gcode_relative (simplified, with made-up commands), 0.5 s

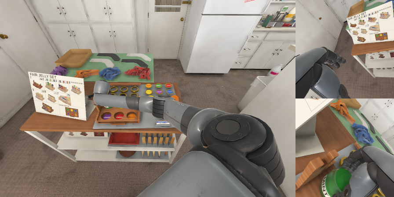R 734 -118 106, -1 -2 -100, 97 -24 -1, 58, tips 17 9 124, 27 83 125, 6 83 125, -14 43 56. L 416 421 444, 0 0 -100, -100 0 0, 96, tips 17 13 122, 29 -106 123, 6 -107 125, -18 -107 121. Base. Head -35 46. Camera 116 -46 691, 57 -40 -72, -57 -82 0

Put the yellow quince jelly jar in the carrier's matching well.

T1 G91 G1 X0.0 Y0.0 Z0.0 A0.0 B0.0 C0.0 S77.3
T1 M100 (thumb) -0.1 -8.1 0.0
T1 M100 (index) 1.1 9.1 0.0
T1 M100 (middle) 0.0 10.1 0.0
T1 M100 (ring) 0.1 -2.2 9.3
